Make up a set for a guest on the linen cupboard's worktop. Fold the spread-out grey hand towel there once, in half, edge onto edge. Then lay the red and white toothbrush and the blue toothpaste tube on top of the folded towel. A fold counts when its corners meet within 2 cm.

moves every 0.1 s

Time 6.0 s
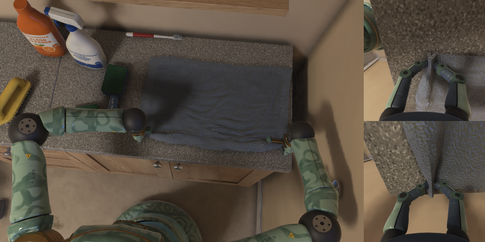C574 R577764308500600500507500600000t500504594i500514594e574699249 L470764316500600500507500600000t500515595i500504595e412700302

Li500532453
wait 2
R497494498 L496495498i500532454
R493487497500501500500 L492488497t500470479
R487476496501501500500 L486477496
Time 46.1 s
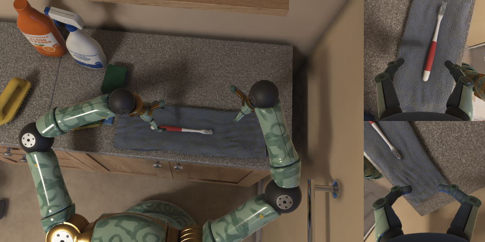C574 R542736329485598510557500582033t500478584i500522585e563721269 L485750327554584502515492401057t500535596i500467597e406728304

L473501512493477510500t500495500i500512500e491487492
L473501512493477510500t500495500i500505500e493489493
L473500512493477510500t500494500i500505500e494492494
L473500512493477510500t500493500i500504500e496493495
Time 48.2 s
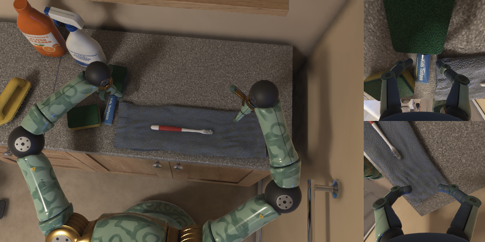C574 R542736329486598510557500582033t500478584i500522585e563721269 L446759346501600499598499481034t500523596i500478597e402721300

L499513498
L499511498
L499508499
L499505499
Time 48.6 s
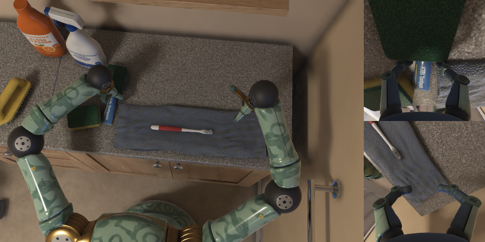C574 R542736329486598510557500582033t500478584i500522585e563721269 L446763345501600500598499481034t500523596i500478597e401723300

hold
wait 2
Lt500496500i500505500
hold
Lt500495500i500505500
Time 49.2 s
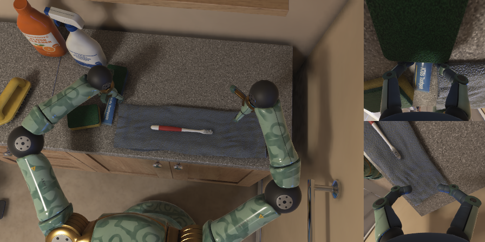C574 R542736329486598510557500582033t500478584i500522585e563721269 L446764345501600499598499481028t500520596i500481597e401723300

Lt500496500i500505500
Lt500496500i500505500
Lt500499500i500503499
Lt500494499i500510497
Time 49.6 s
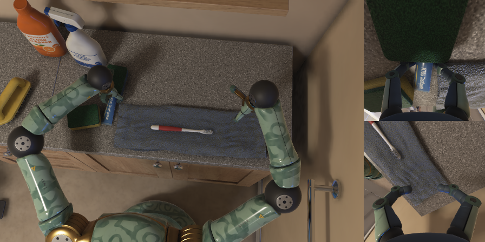C574 R542736329486598510557500582033t500478584i500522585e563721269 L446764345501600499598499481023t500517596i500484597e401723300

Lt500489497i500516494
Lt500489496i500516494
Lt500489496i500516494
hold
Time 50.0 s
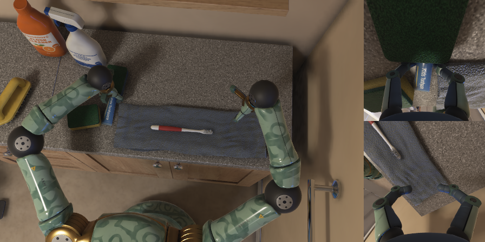C574 R542736329486598510557500582033t500478584i500522585e563721269 L446764345501600499598499481019t500515596i500486597e401723300

hold
L500495499500498500500
L501491498500495500500
L504487497500493500500
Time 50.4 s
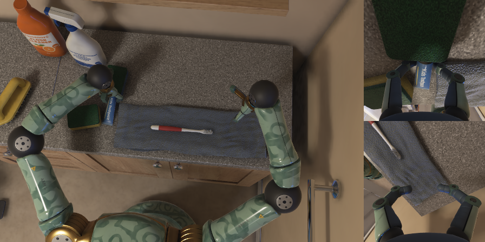C574 R542736329486598510557500582033t500478584i500522585e563721269 L447762345501600499599499485019t500515596i500486597e402722300

L508486497500491500500
L518487494501486500500
L526491491500483500500
L525499491500487500500
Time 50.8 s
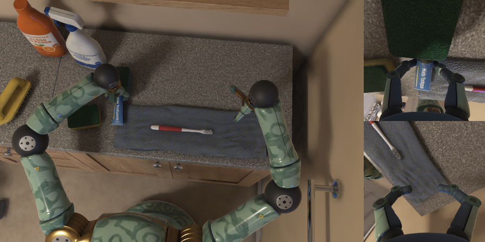C574 R542736329486598510557500582033t500478584i500522585e563721269 L454757343501600500600499503019t500515596i500486597e407719301

L519506493500492500500
L511509495500496500500
L505508497
L501505498
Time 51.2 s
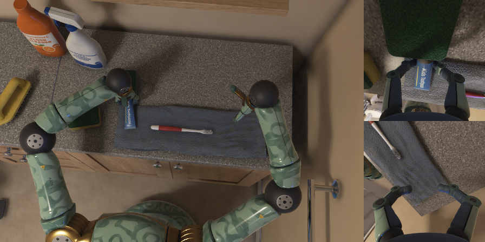C574 R542736329485598510557500582033t500478584i500522585e563721269 L460760342500600500599500511019t500515596i500486597e410719302

hold
hold
hold
Lt500495499i500508498
Lt500499500i500501500
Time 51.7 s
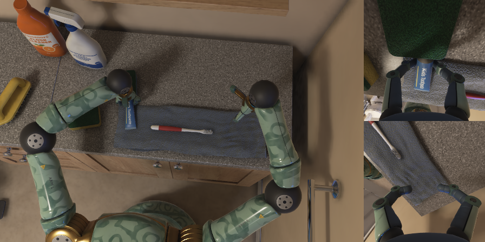C574 R542736329485598510557500582033t500478584i500522585e563721269 L460761342500600500599500511019t500515596i500486597e410720302

Lt500502500i500498500
Lt500504500i500496500
Lt500509500i500491500
hold
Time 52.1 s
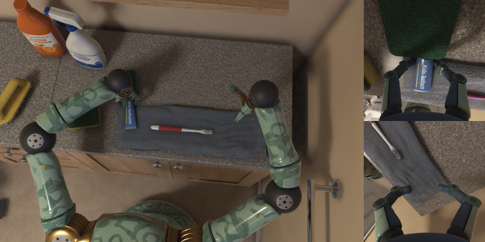C574 R542736329485598510557500582033t500478584i500522585e563721269 L460761342500600500599500511029t500521597i500481597e410720302

Lt500504500
hold
hold
hold
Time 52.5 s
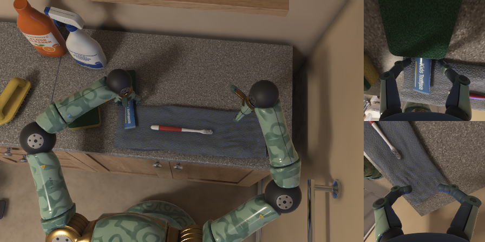C574 R542736329485598510557500582033t500478584i500522585e563721269 L460761342500600500599500511039t500525597i500476597e410720302

hold
hold
L499497499
L499493499
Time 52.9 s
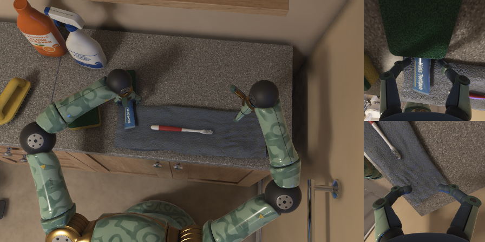C574 R542736329485598510557500582033t500478584i500522585e563721269 L460761342500600500599500511039t500525597i500476597e410719302

L499489499
L499487498
L495482496
L489476493
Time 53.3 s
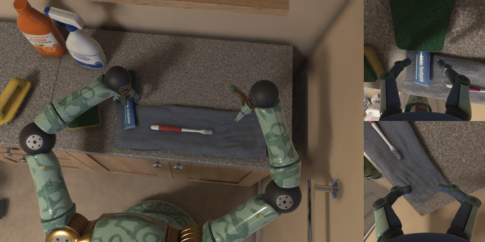C574 R542736329485598510557500582033t500478584i500522585e563721269 L459755341500600500599500511039t500525597i500476597e410717301

L481471489e488487489
L473470484
L468472481
L466475480
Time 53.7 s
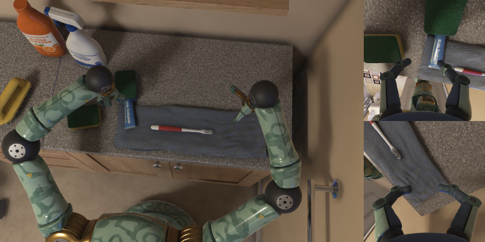C574 R542736328485598510557500582033t500478584i500522585e563721269 L451745336501600500599499511039t500525597i500476597e402712295

L468479481
L473483483
L482488489
L492494495
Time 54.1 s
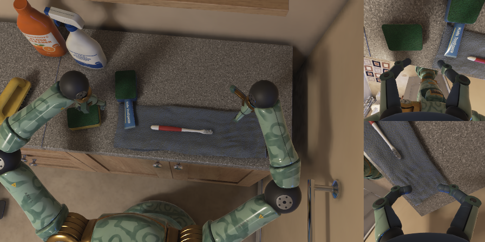C574 R542736329486598510557500582033t500478584i500522585e563721269 L439736329501600500599499511039t500525597i500476597e393711288

L498498498
hold
hold
hold
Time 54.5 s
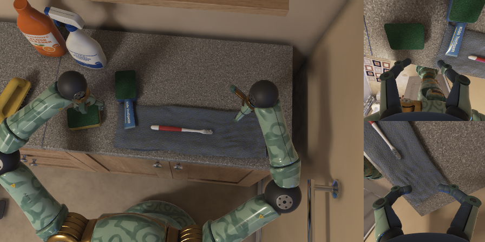C574 R542736329486598510557500582033t500478584i500522585e563721269 L438736329501600500599499511039t500525597i500476597e392711288

hold
hold
hold
hold
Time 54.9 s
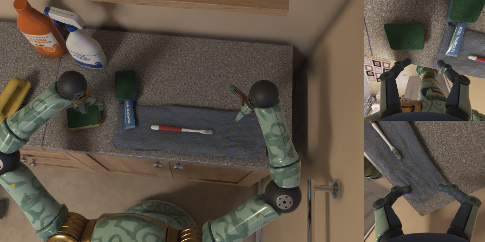C574 R542736329486598510557500582033t500478584i500522585e563721269 L438736329501600500599500511039t500525597i500476597e393711288

done
